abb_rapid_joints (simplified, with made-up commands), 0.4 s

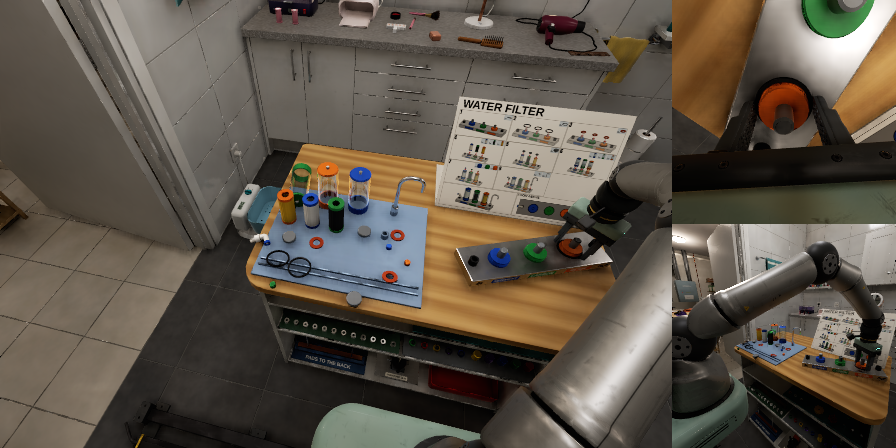R joints 36 56 14 69 -14 57 20, 614 -305 42, -1 1 -100, 64 77 0, 58. Torso joints 505. Base. Camera 7 167 712, 63 14 -77, 22 -98 0
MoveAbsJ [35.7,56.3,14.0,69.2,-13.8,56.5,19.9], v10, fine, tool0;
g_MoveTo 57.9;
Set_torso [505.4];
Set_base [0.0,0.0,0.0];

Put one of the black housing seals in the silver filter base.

MoveAbsJ [35.7,56.4,13.9,69.0,-13.8,56.6,19.8], v10, fine, tool0;
g_MoveTo 68.9;
Set_base [0.0,-0.2,0.0];
